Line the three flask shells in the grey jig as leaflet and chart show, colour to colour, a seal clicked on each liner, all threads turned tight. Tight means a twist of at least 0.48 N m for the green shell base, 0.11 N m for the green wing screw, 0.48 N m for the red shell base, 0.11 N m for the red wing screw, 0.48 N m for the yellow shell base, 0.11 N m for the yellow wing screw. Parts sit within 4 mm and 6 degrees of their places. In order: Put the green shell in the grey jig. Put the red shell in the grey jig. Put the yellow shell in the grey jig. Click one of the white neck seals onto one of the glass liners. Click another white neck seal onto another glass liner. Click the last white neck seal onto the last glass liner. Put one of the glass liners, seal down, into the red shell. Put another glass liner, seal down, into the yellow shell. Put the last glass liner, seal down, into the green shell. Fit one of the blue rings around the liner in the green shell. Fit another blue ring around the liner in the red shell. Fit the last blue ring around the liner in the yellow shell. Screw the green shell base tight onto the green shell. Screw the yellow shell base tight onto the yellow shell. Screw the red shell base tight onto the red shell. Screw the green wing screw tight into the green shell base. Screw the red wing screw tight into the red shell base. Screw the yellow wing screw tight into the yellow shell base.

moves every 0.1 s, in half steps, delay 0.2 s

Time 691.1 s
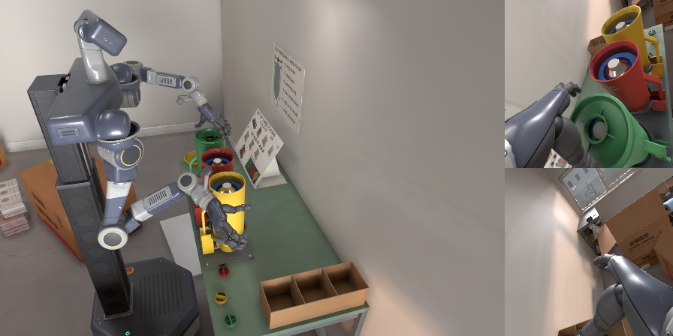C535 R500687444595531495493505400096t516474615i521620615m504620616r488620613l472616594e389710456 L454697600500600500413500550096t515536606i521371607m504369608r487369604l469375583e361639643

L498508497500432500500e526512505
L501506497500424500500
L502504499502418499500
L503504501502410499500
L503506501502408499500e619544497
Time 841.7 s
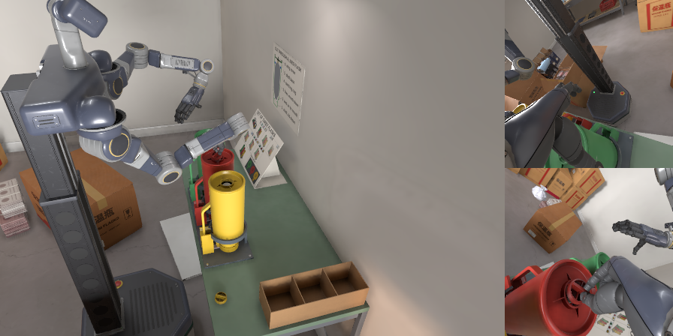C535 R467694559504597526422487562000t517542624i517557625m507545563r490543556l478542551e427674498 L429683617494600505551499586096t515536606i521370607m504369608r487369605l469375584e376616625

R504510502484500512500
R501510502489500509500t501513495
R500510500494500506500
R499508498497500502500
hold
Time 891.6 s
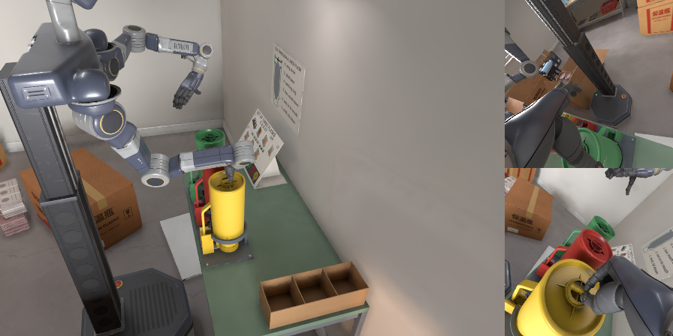C535 R482697515497599510468490594000t516541624i517556625m506545563r490543556l478542551e422667484 L429665617494600505551499586096t515536606i521370607m504369608r487369605l469375584e376598625

hold
R497508495498544501500t503520491i503478489
R497508490498586501500t504524489i504474487
R494508485500596500500t505525488i504473486e397538445
R494508485500592500500e404534425
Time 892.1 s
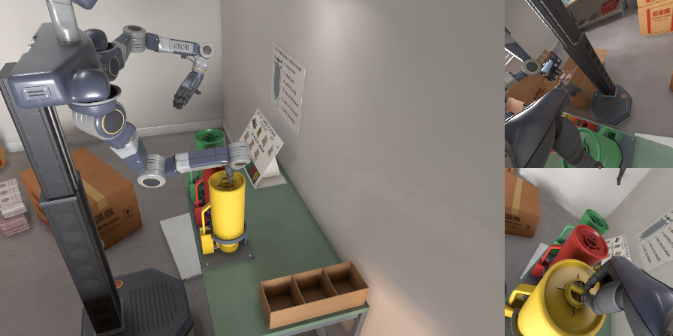C535 R482697515499600509489491599000t515541624i517556625m506545563r490543556l478542551e419668484 L429665617493600505551499586096t515536606i521370607m504369608r487369605l469375584e376599625

R495508487500586500500e421530403
R496508489499576498500e450524388
R497508490499568498500e480516381
R498506492501564497500
R497506495502566499500
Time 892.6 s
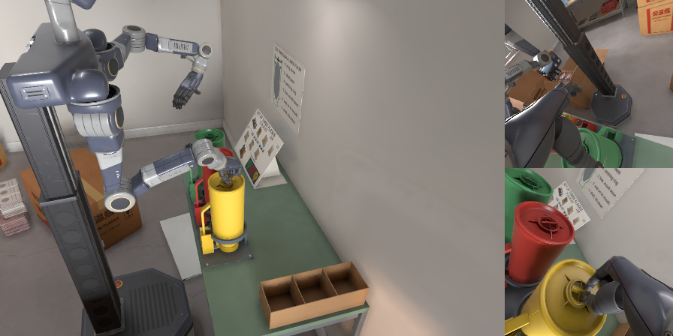C535 R480697513506600507563491577000t514542623i517556625m506545563r490543556l478542551e397676464 L429665617494600505551499586096t515536606i521370607m504369608r487369605l469375584e376599625

R495506496502572499500
R493506497499578498500
R492506498499590498500e478500572
R490508499500606500500
R491508501500616500500
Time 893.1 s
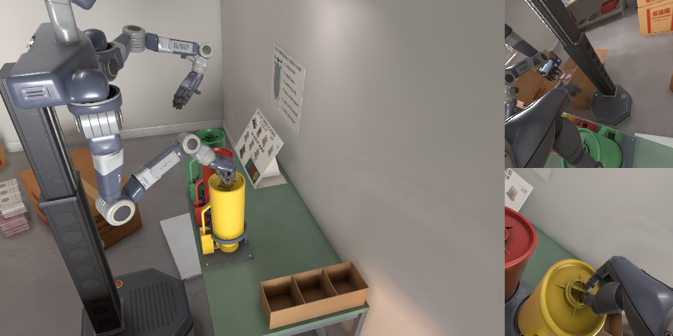C535 R479697512510600502597490521000t514542623i517556625m506545563r490543556l478542551e399677450 L429665617494600505551499586096t515536606i521370607m504369608r487369605l469375584e376599625

R490508503498618501500t507524489
R493508504497616499500
R496506505497612499500e526422641
R497506507498608501500
R499508505500606500500e574416600
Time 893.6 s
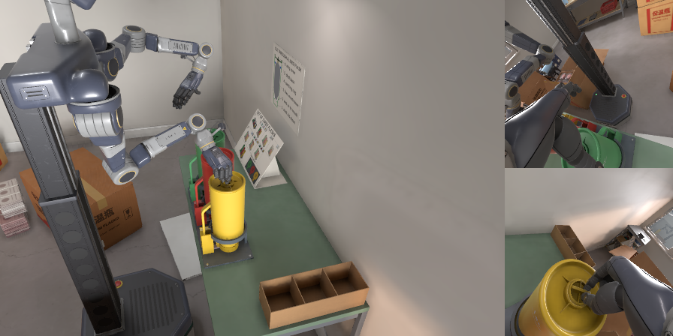C535 R477697513506600493565490425000t514542624i517555625m506545563r490543556l478542551e393668488 L428665617494600505551499586096t515536606i521370607m504369608r487369605l469375584e376599625

R499504503499586498500t504514495i502485494e567424574
R500502500500544500500t501501500i500498500
Rt500499500i500501500e512480516
R498500497500502500500t501497500i500502500
R498496497t501496500i500503499e499488510
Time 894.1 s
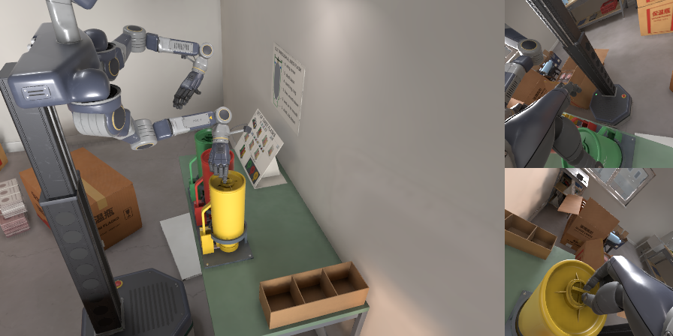C535 R477697515500599490502490401000t513541624i517557626m506545563r490543556l478542551e406649511 L429665617493600505551499586096t515536606i521370607m504369608r487369605l469375584e376598625

R498490497t501492500i499506500m500500502r500499502l500499501
R503488498504488500500t501491500i499506500m500498504r500498504l500499504
R511490496510464501500t501494500i499503500m500499507r500497505l500499503
R513492495510436501500i499501500m500500504r500498506l501499505
R508492493507408500500m500500502r500500504l500500503
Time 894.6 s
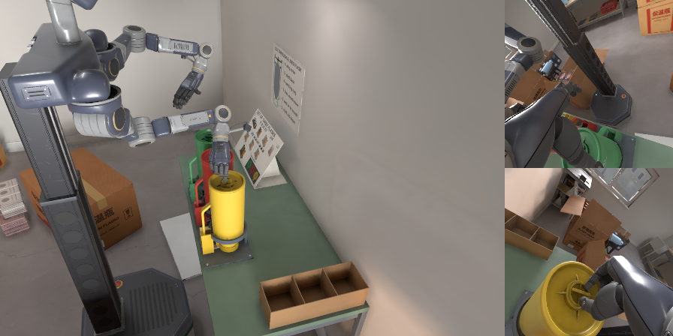C535 R478696515500600492509492401007t514532624i516563625m506544566r490542558l478541553e405647512 L429665617493600505551499586096t515536606i521370607m504369608r487369605l469375584e376599625

R500492496503390501500m500500502r500500504l500500503
R497494495500384500500l500500502
R498498497500382500500m500500502r500500502
R500500496500382500500m500500502r500500502
R501498497502384499500t500501500i500498499m500500504r500500501l501499502
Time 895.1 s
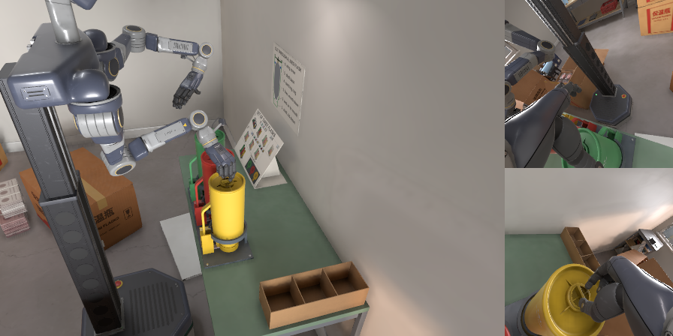C535 R479694514503600498586496448008t515531624i515564625m506543570r490540565l478540558e389663494 L428665617494600505550499586096t515536606i521370607m504369608r487369605l469375584e376599625

R500498496502388499500t501509498i501490497m500500501r500500499l501499500
R498500497500392500500t500501500i500498500m500500502r499500500l501499501
R499502494501400502500t501510497i501490497m500500499r500500498l500500499
R499502494501408502500t500496502i499505502m500500501r500500501l500500501
R498504497501420502500t500503499i500497499r501500500l500501500
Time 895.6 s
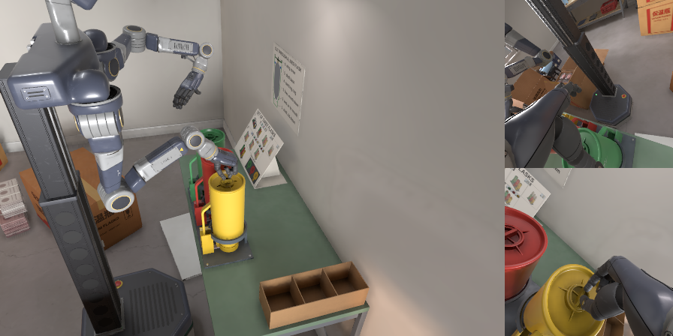C535 R479694514504600501587496550001t515535623i516559624m507543573r490540565l479539559e394676464 L429665617493600505551499586096t515536606i521370607m504369608r487369605l469375584e376599625

R499506498503432501500t499494502i499506502r500500501l500500501
R501506497503456501500e521488543
R500502496500482500500
R498500497500496500500
R498500497
